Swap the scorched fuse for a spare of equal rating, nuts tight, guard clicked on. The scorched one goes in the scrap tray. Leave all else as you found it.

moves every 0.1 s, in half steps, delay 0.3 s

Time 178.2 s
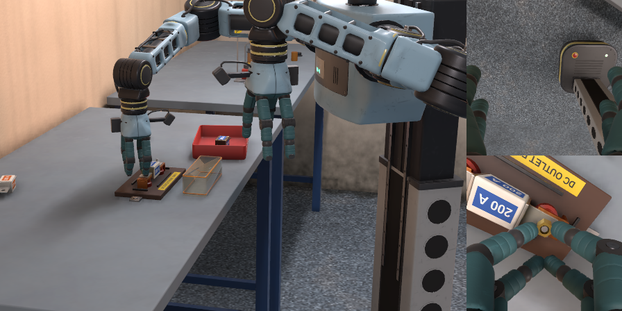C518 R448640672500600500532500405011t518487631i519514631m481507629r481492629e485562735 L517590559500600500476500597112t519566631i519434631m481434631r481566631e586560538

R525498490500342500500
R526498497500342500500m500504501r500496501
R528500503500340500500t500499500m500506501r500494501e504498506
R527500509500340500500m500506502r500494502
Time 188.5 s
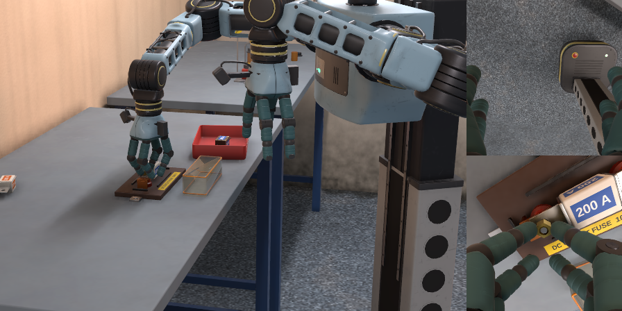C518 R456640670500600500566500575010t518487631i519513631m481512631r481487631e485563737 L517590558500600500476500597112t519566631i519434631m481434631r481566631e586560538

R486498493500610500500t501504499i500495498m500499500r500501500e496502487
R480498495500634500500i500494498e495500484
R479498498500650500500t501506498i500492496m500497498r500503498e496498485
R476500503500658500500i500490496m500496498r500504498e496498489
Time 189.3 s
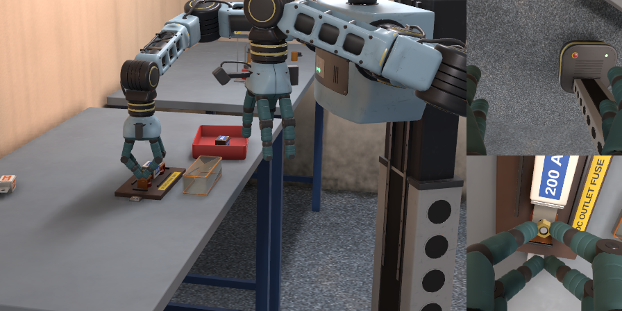C518 R451640668501600500599499485009t519487631i519512631m481506628r481493629e485563734 L517590558500600500476500597112t519566631i519434631m481434631r481566631e586560538

R491498518502610501500r500508496
R496498512500562500500
hold
hold
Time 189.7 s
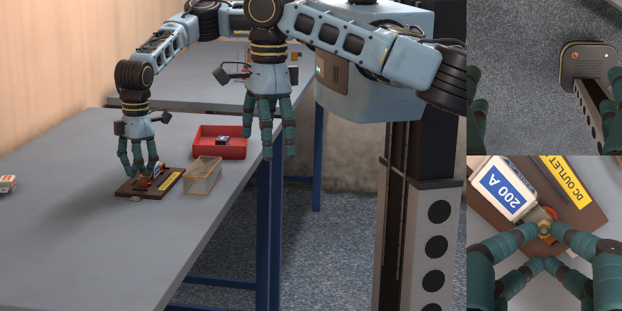C518 R448640671500600500551499414008t519488630i519512631m481506628r481494628e485563735 L517590558500600500476500597112t519566631i519434631m481434631r481566631e586560538

Rt500506497i500487494m500494497r500506497
Rt500503499i501492496m500499499r500501499
Rt500502500i500496499m500499500r500501500
R502498501502496501500t500501500i500499500m500499500r500501500
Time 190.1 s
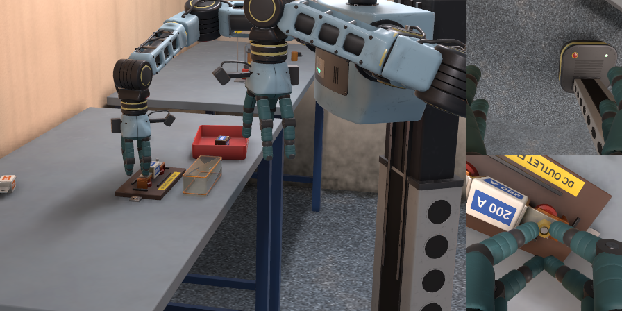C518 R448640672500600500526500403008t519488630i519512631m481506628r481494628e485563735 L517590558500600500476500597112t519566631i519434631m481434631r481566631e586560538

R503498499502476501500t500498500i500502500m500502500r500499500
R505500494500438500500i500502500m500502500r500498500
R511500488500400500500e498504490
R514500485500370500500e498504490
R521498486499352502500e497502492
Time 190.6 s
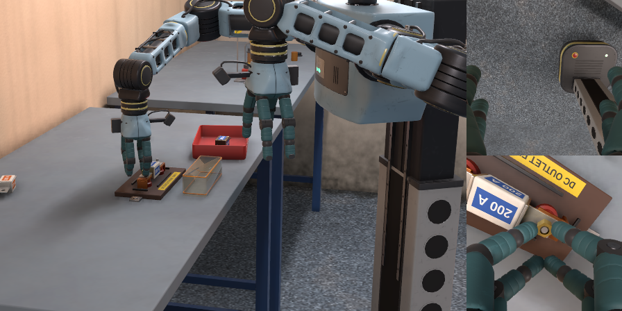C518 R448640672500600500532500405012t519486630i519514631m481507629r481492629e485563735 L517590559500600500476500597112t519566631i519434631m481434631r481566631e586560538

R523498489500344500500e499502497
R526498493500342500500e501502503
R527500500500340500500m500502500r500498500e502500505
R527500505500340500500t500499500m500505501r500496501e503502513
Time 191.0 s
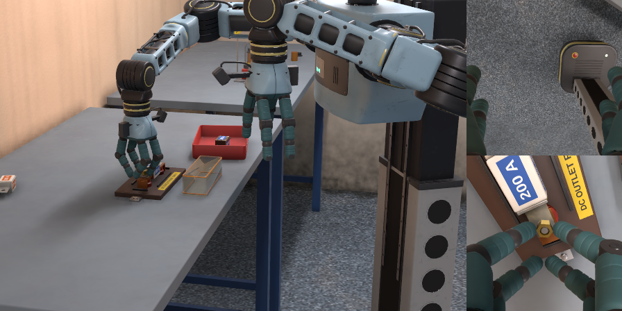C518 R450640669500600500586500449014t519485630i519516631m481508629r481491629e485563734 L517590558500600500476500597112t519566631i519434631m481434631r481566631e586560538

R525500513500340500500i500501499m500505501r500495501e504500515
R521498513500368500500i500501500m500504501e504500515
R513498509500414500500m500503501r500497501e502500510
Re501502503
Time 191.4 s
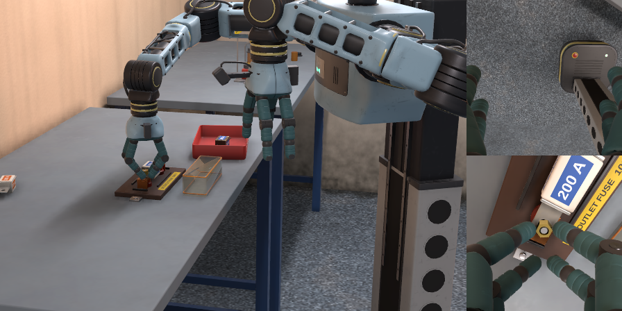C518 R454640669500600500594500535015t519485630i519516631m481511629r481489629e485563735 L517590558500600500476500597112t519566631i519434631m481434631r481566631e586560538

Rm500502501
hold
hold
R503500504t500503501i500496501m500496501r500503501
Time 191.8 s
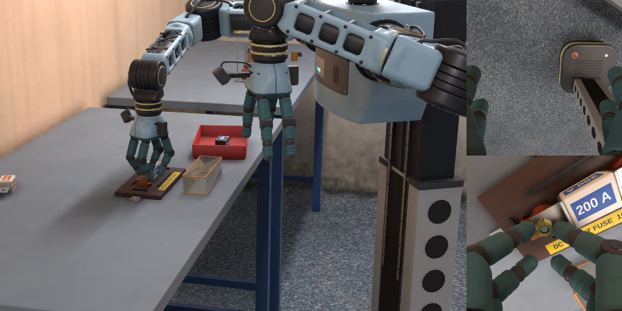C518 R456640670500600500567500574015t519484630i519515631m481514630r481485630e485563737 L517590558500600500476500597112t519566631i519434631m481434631r481566631e586560538

R502500505500502500500
R501500503500508500500t500504500i500496500m500496500r500504500
R499500502498520499500t500502499i500497499m500497499r500502499
R495500497498546499500t500506497i500491496m500492496r500507497
R491500495500576500500t500509496i500486493m500487494r500512494e496500489
